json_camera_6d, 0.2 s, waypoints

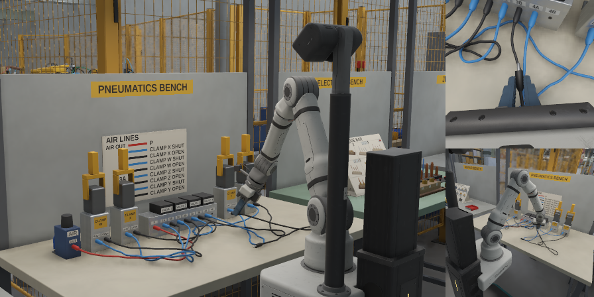R 54 240 2151, -47 82 33, 40 -13 91, 12. Base. Camera 633, 0 -99 -15
{"arm": {"position": [0.054, 0.240, 2.151], "rotation": [-0.787, -0.557, 0.266, 0.400, -0.131, 0.907], "gripper": 0.012}, "base": [0.000, 0.000, 0.000]}

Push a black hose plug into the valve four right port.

{"arm": {"position": [0.037, 0.235, 2.179], "rotation": [-0.712, -0.583, 0.392, 0.553, -0.121, 0.825], "gripper": 0.000}, "base": [0.000, 0.000, 0.000]}
